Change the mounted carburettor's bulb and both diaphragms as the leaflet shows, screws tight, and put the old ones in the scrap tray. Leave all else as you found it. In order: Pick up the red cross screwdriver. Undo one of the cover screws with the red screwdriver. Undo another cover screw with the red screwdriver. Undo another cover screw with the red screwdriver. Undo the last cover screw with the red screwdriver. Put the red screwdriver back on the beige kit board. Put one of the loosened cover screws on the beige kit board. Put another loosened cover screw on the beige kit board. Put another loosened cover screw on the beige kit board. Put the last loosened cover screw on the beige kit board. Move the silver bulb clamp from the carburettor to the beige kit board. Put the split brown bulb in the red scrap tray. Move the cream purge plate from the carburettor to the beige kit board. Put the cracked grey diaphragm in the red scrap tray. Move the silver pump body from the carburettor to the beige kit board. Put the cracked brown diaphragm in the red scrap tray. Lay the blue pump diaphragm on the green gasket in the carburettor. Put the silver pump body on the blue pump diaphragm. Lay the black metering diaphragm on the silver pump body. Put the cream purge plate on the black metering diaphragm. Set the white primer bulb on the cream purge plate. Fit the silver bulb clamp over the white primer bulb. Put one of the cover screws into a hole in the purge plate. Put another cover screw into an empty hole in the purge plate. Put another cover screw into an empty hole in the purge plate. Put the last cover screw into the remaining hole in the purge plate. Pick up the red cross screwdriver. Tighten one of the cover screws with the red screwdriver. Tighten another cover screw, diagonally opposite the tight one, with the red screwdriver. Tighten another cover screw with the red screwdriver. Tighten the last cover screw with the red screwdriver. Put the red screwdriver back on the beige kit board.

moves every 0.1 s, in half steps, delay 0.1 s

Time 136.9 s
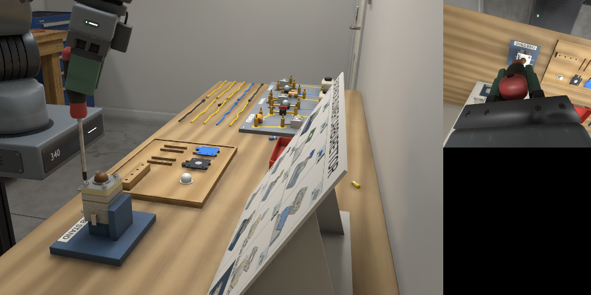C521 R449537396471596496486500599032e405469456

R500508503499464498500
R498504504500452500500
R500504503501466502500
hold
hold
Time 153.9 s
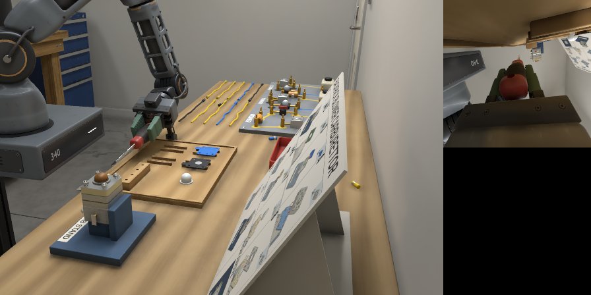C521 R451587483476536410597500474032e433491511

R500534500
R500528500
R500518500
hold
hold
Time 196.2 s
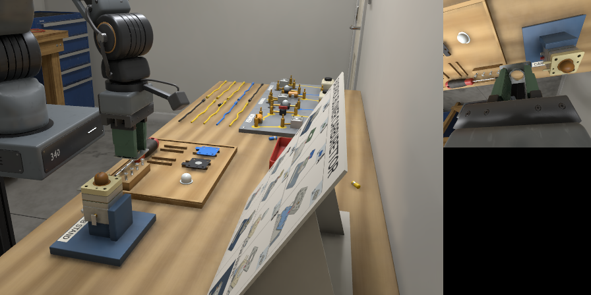C521 R461574426500600500477500403027e409469462

R527574574
R520562552
R510550532
R505542514
R502540506
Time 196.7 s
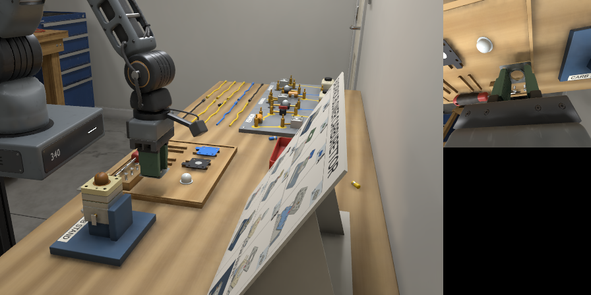C521 R466591441500600500477500403027e419474462

R501534502
R500528500
R500516500
hold
hold
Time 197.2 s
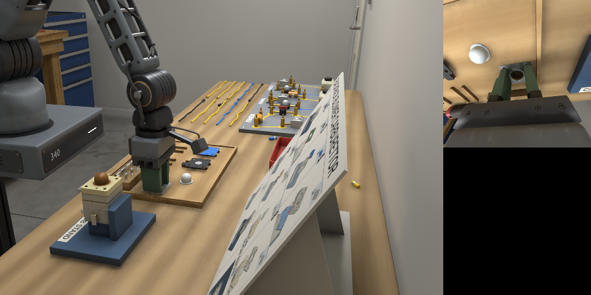C521 R466598442500600500477500403027e423477460

R499500498500500500509
hold
R500500500
hold
hold
hold
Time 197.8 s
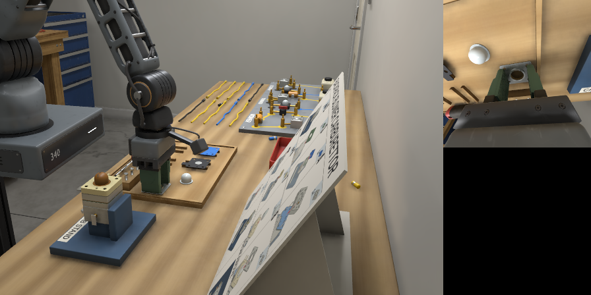C521 R466598441500600500477500403036e423477460

hold
R500486500
R499470498
R495452489
R492438474
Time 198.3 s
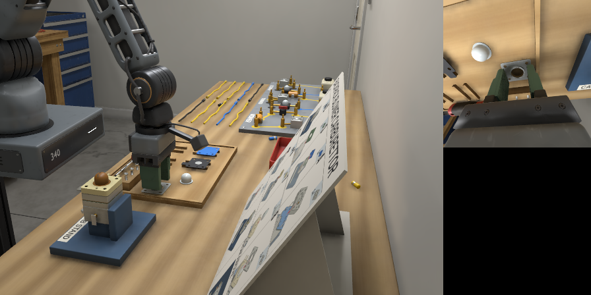C521 R466594441500600500477500403036e419474462

R484426450
R475420427
R468422410
R465428402
R463446399
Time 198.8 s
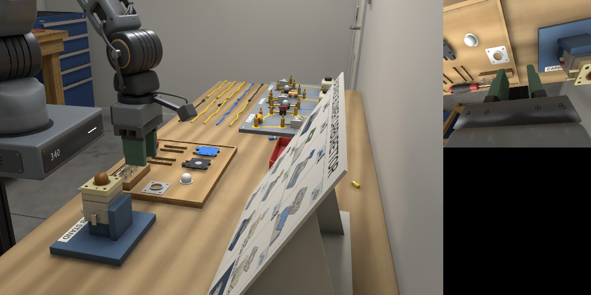C521 R460574424501600500477500403036e406468460

R465464398
R469484407
R474496425
R483508455
R493516480
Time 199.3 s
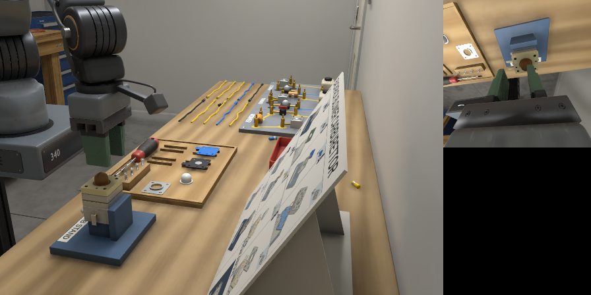C521 R452567401500600500477500403036e404470452

R499514496
hold
R500500500
hold
R500502500500500500497
R500510500
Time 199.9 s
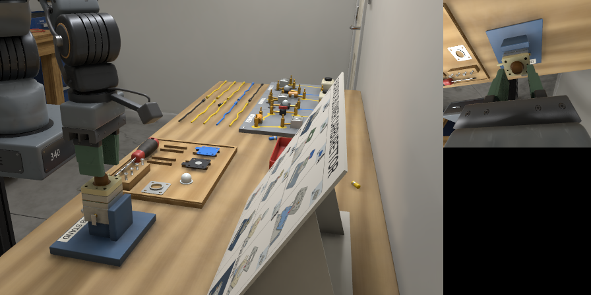C521 R452570400500600500477500403036e405471451

R500520500
R500526500
R500524500
R500514500
hold
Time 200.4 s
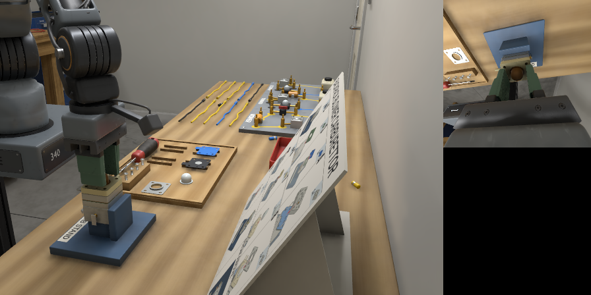C521 R452575400500600500477500403033e407473449

hold
hold
hold
R500500500500500500497
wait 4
R500500500500500500497
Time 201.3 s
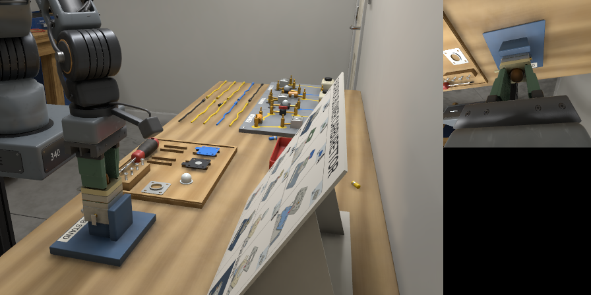C521 R452575400500600500477500403030e407473449

hold
R500500500500500500497
hold
R500500500500500500497
hold
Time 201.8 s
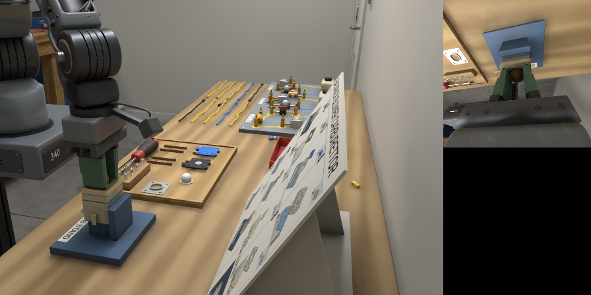C521 R452575400500600500477500403022e407473449

R500500500500500500497
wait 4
R501486502
R505474507
R523474525
R549486549
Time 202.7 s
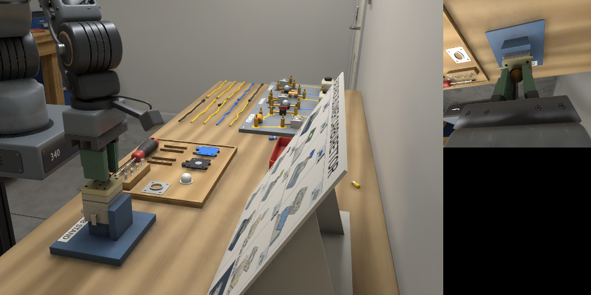C521 R454571402500600500477500403021e406471451

R571502573
R583510586
R591516595
R595520597
R595522597
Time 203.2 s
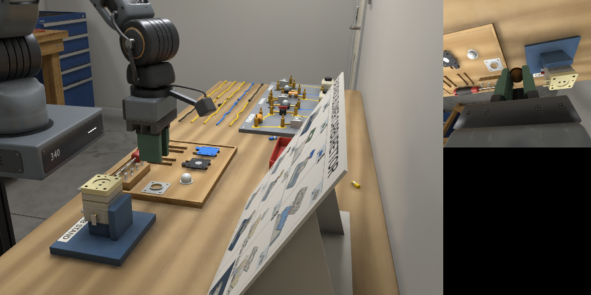C521 R475573425500600500477500403021e416473459

R592520596
R594520598
R592520596
R594522595
R594522595
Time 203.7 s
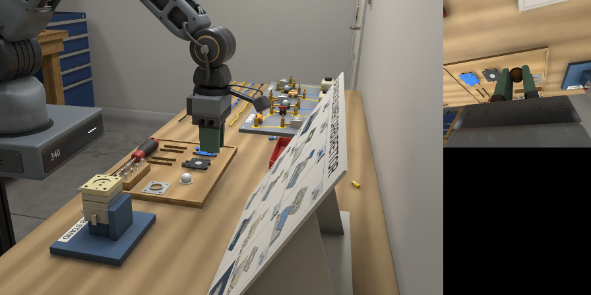C521 R499579450500600500477500403021e431482467

R595522597
R595520597
R594520595
R594520595
R592520592
